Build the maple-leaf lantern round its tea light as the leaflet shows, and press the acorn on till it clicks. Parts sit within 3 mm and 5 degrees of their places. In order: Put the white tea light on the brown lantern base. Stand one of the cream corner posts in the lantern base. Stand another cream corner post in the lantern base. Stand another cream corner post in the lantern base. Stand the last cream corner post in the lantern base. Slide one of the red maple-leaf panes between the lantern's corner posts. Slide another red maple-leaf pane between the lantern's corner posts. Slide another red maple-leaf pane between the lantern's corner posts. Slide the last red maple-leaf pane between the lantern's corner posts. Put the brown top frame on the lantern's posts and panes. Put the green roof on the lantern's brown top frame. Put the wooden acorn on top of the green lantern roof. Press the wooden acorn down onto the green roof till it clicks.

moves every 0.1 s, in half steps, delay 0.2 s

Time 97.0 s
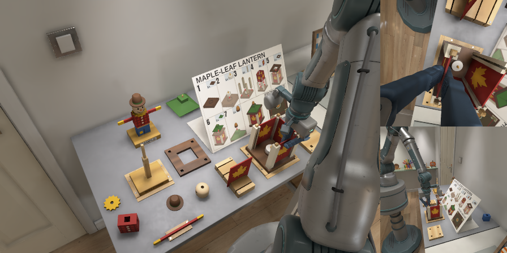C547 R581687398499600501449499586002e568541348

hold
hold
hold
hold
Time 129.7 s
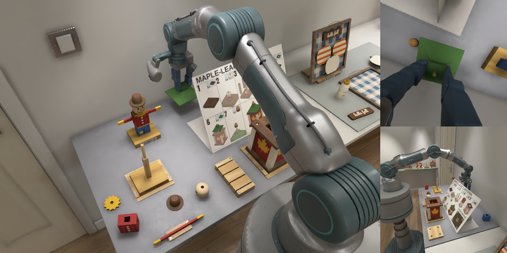C547 R489683473500600501419500442035e527578394

R519366482
R521368482
R527370479498502498500
R534376474
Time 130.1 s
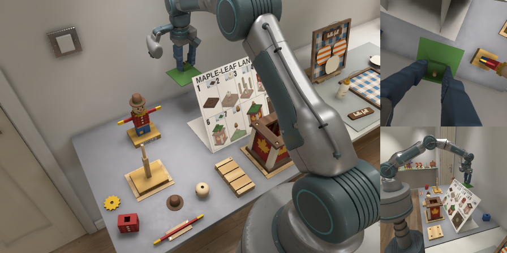C547 R493652470500600501419500442035e532559385

R551400458500502500500
R573428442500502500500
R593460428500504500500
R604482424
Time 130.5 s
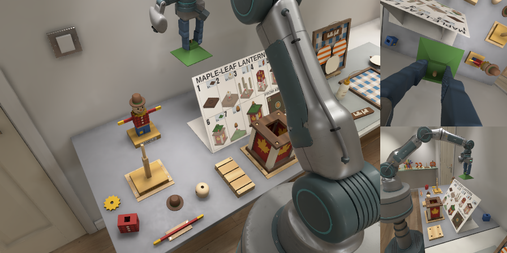C547 R501630464500600500418500443035e540543375

R607498419500504498500
R605500420
R605502420498504498500
R605508420498504498500
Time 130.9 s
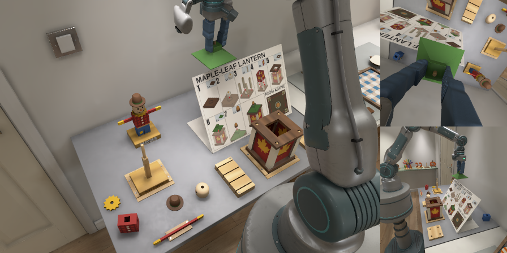C547 R522627449499600501417500445035e552529360

R602524423
R597544428500504498500
R591564433
R586574436
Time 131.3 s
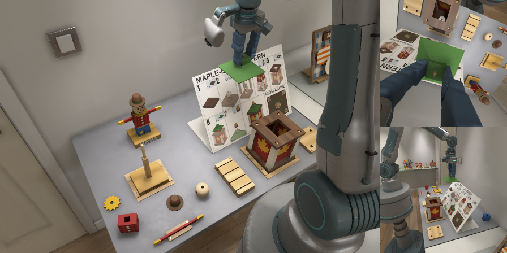C547 R541629434499600500416500446035e560523350

R582578438500502498500
R577574441500504498500
R566566449
R551556458
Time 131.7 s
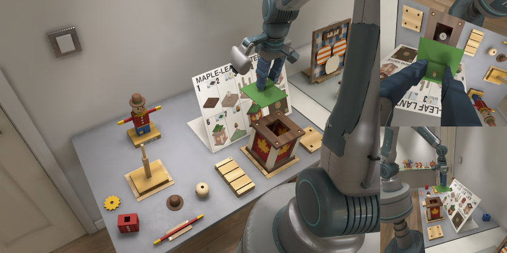C547 R559644421499600500415500448035e566521346

R532542474
R514530487
R503514495
hold
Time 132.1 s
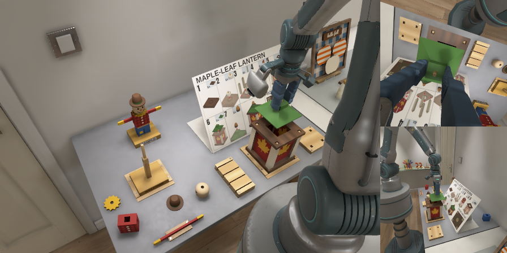C547 R571657413500600500414500449035e569522349

hold
hold
hold
hold
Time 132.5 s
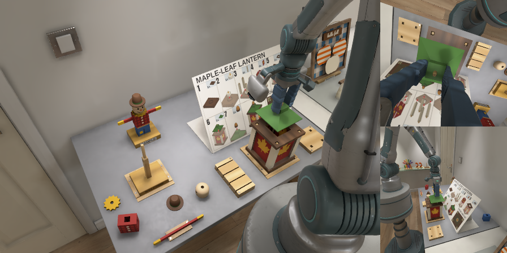C547 R571659413500600500414500449035e570522350

hold
hold
hold
R498498498
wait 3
R501504484
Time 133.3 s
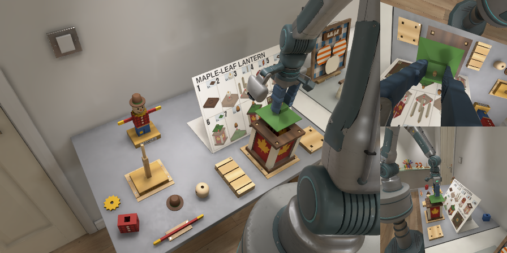C547 R571659413500600500414500449035e569522350

R501510469
R499514462
R500514465
R500516478
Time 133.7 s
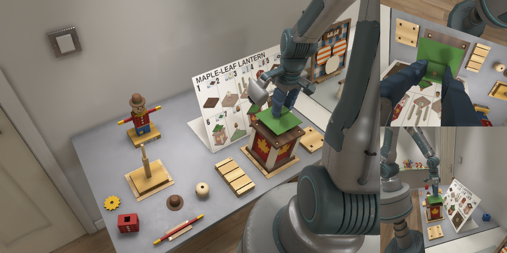C547 R571661410500600500414500449035e570522350

R501516492
R499516496
R500512498
R499508496502500502500
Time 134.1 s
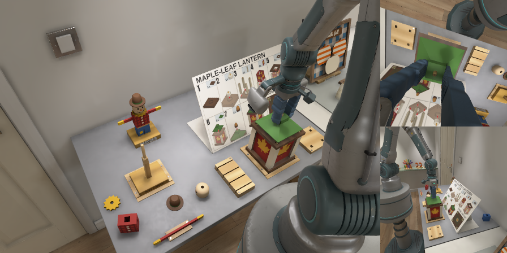C547 R571665406500600500414500449035e570523351

hold
R499500496
hold
hold
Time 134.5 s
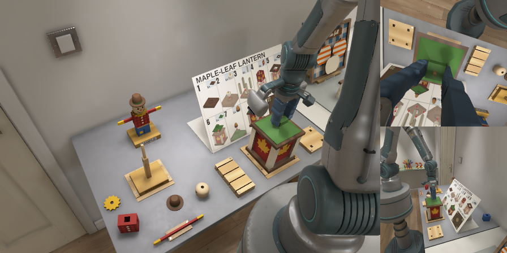C547 R571667406499600501414500449035e570523352

R500498498
R500498498500500500512
hold
hold
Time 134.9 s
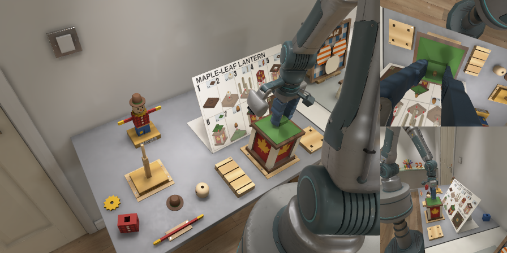C547 R571667406499600500414500449035e570523352

hold
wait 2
R499496496
R497490494
R497474494
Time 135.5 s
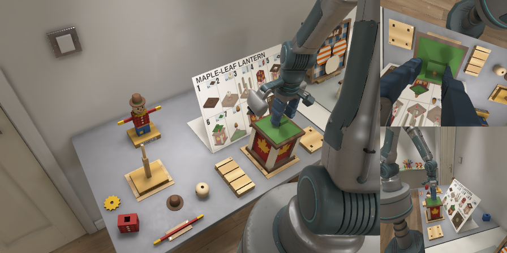C547 R571667406499600500414500449047e570523352

R496458499
R490440510500502500500
R478428526500504500496
R457436555500506500500
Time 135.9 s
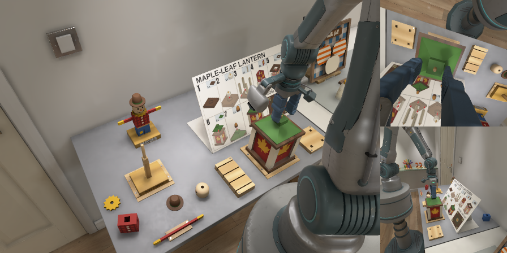C547 R570659407499600500414500450047e569520346

R439454578500508500500
R426466595500508500500
R423466599500510500500
R422464598500510500500
